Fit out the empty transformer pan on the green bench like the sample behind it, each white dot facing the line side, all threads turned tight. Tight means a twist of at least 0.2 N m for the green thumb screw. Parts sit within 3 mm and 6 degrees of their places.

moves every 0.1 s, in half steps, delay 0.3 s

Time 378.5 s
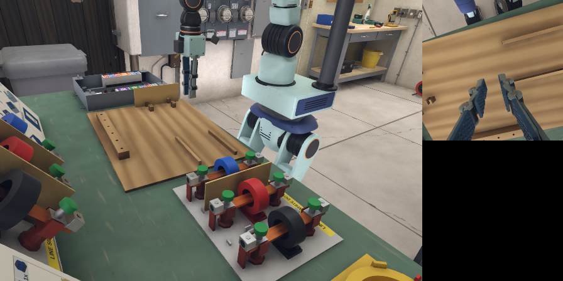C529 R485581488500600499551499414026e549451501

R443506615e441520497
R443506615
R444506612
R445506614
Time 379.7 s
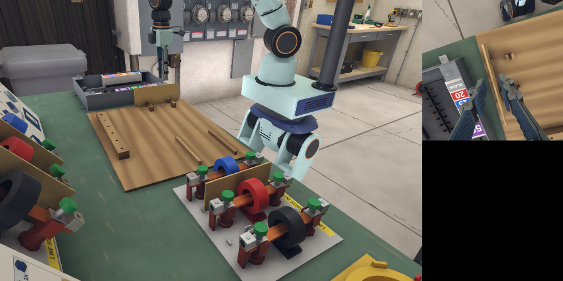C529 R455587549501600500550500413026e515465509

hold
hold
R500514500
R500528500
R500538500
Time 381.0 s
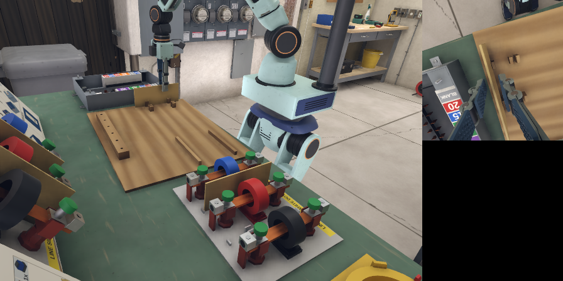C529 R455599549500600501550500413026e508469511

hold
R500500500500500500500
hold
hold
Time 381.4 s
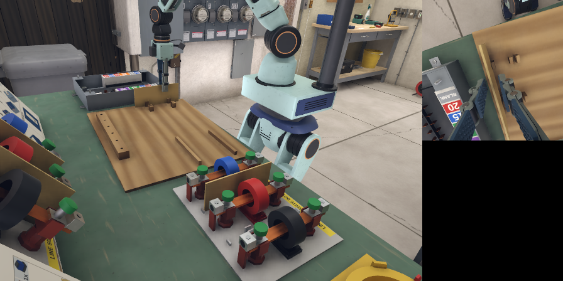C529 R455599549500600501549500413021e508469511

hold
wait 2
R500482500
R501462497
R504432488
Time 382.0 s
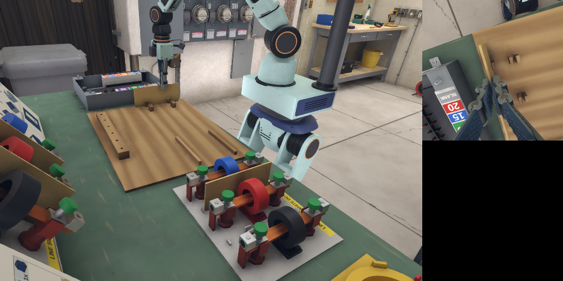C529 R455599549500600501549500413003e508469511

R512412474
R532424442
R547454410
R554478392
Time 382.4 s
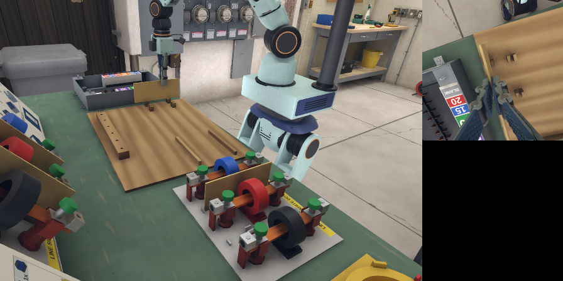C529 R455591548500600501549501413003e513466509

R558486382
R560490383497498499500
R559492384
R559492381
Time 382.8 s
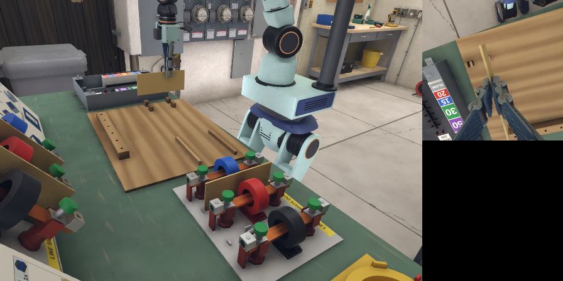C529 R464579531499600501549501413003e530456504

R559492381498500501500
R559490384
R559490384
R559490384497500499500
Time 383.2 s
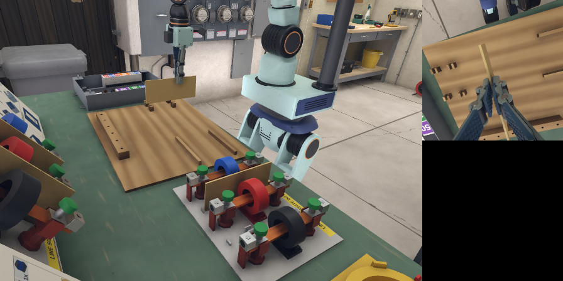C529 R477578505499600501550501413003e546451503

R558490382
R559490381
R558492382497498499500
R559492384
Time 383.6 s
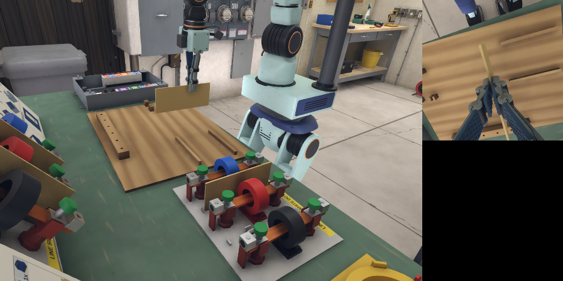C529 R490576480498600501550502413003e555450505

R559490381496500500500
R559490381
R558492382
R556492381
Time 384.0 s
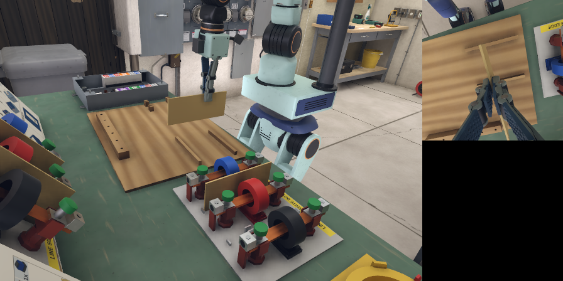C529 R503574455497600500551502414003e557450502

R558490380497498499500e499512439
R559490381
R558490382
R556492383498500501500
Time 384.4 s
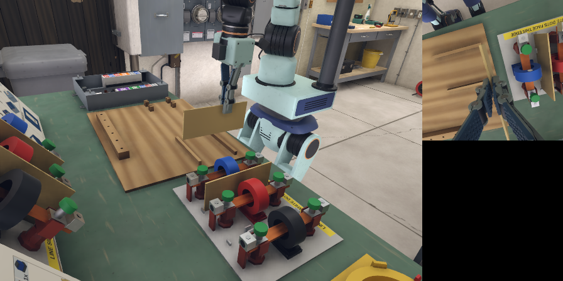C529 R516572430496600499550501414003e555451492

R558492382497500502500
R559496384
R556504388
R548536400
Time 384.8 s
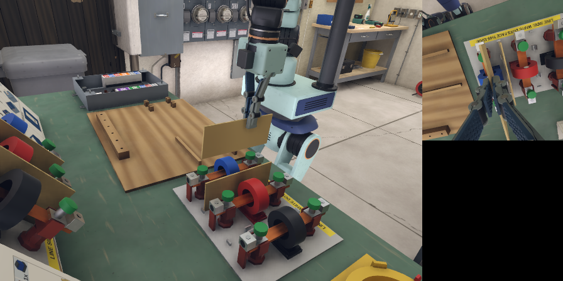C529 R529570404496600499551502414003e556456477

R537568421
R521586455
R506584484
R501566497
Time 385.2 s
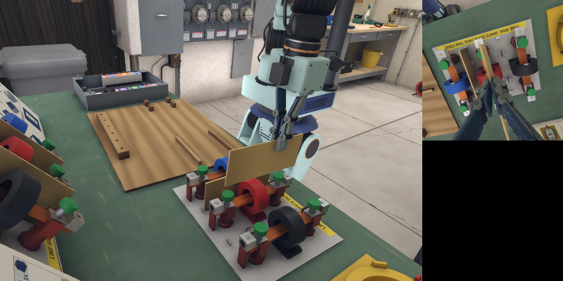C529 R541572380495600499551502414003e558465460

R498542501
R499522503
R498510501
R498504501
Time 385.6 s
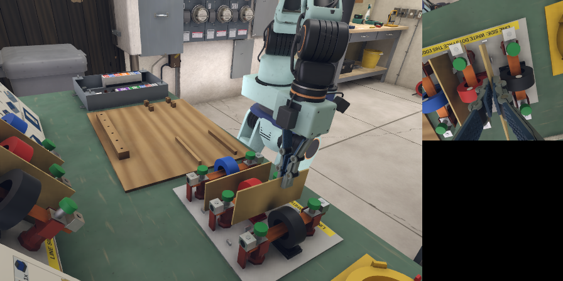C529 R544589374495600498551501414003e558473450

hold
hold
hold
R500508500
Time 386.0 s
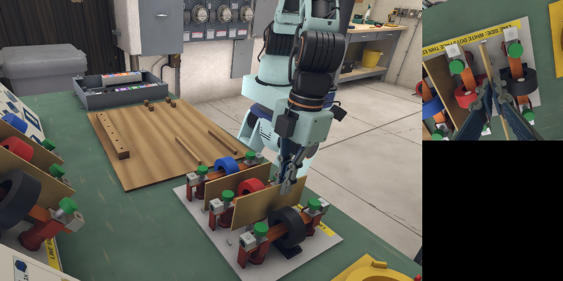C529 R544593374495600498551501414003e557474448

R500518500
R500524500
R500524500
R501518502
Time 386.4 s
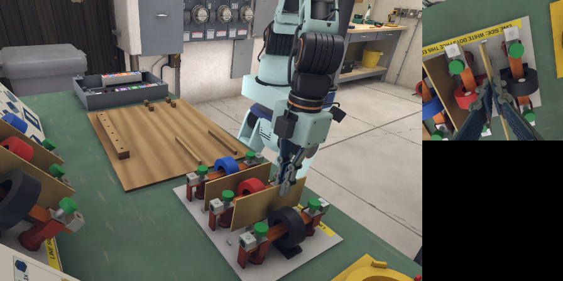C529 R544594374495600498551501414003e557474448

R502512503
R501508502502500496500
R496508498505500492500
R495506496
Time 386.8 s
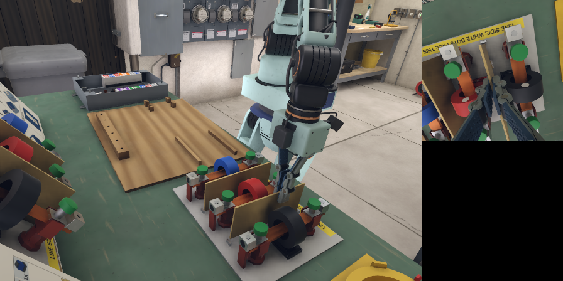C529 R544599374495600498551501414003e557476446

R496504498501500497500
hold
hold
R500502500500500500510
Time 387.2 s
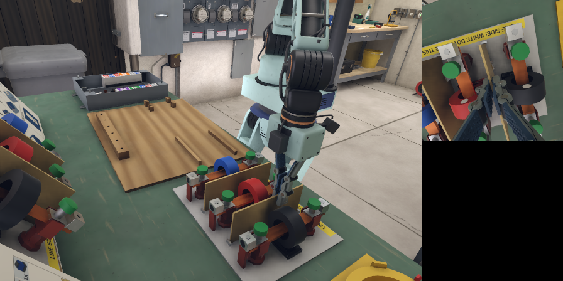C529 R543600374499600500551501414003e555478444

hold
hold
R500500500
R500496500
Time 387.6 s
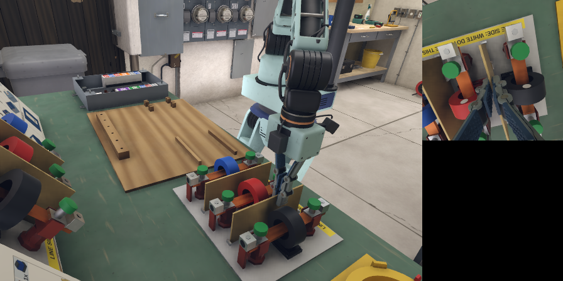C529 R543600374499600500551501414007e554478444

R500482500
R500460500500500500540
R504432502500500500540
R512416507500500500540
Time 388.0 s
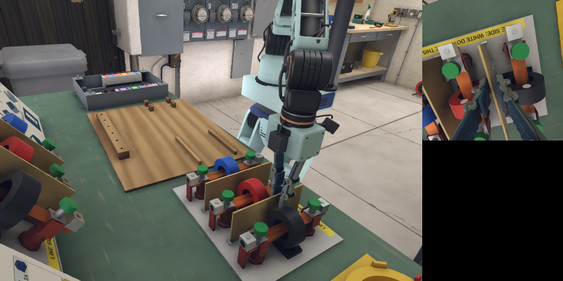C529 R543600374499600500551501414016e554478444

R523420514500500500540
R531440518500500500534
R528462518
R520478513
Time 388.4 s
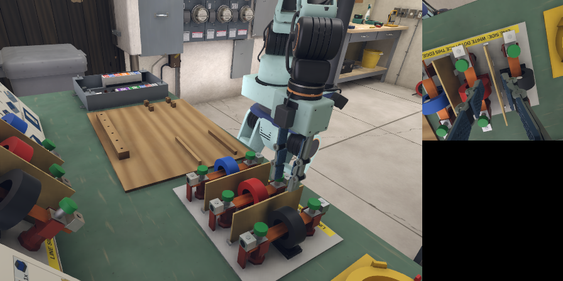C529 R545585375499600500551500414043e556472450

R510488505
R507494503
hold
hold
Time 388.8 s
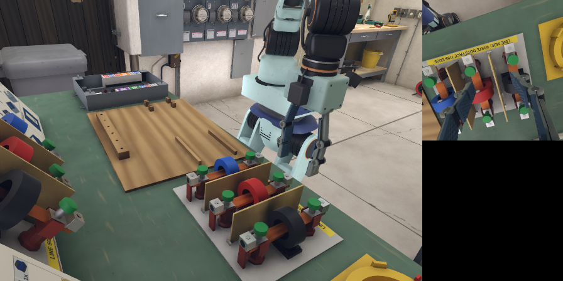C529 R550577378499600500551500414070e559467456

hold
hold
hold
hold
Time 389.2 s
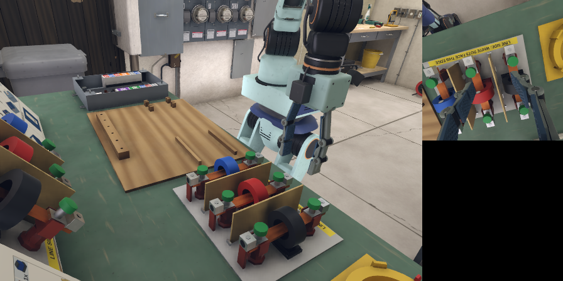C529 R551577379499600500551500414070e559466457

hold
hold
hold
hold
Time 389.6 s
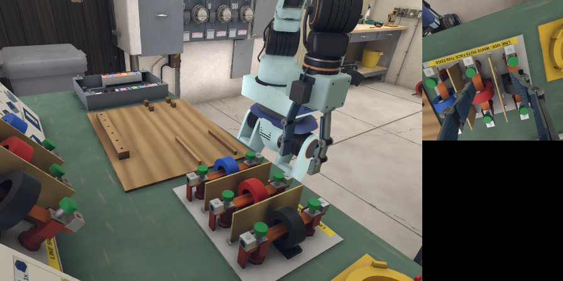C529 R551577379499600500551500414070e559467457

hold
hold
hold
hold
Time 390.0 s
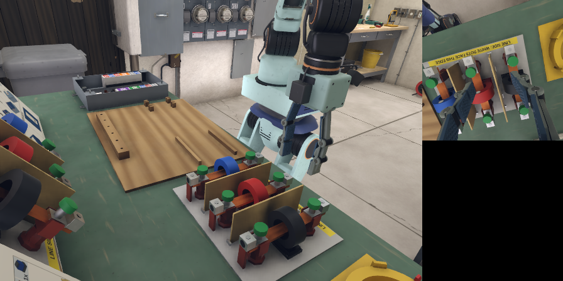C529 R551577379499600500551500414070e559467457

hold
hold
hold
hold
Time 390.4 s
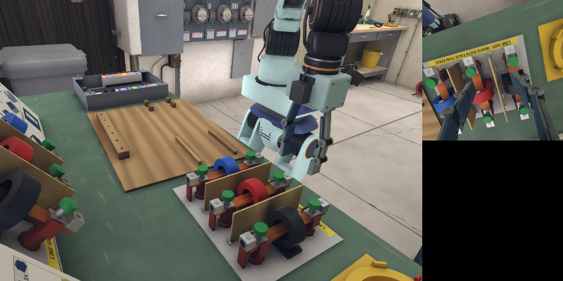C529 R551577379499600500551500414070e559467457

done
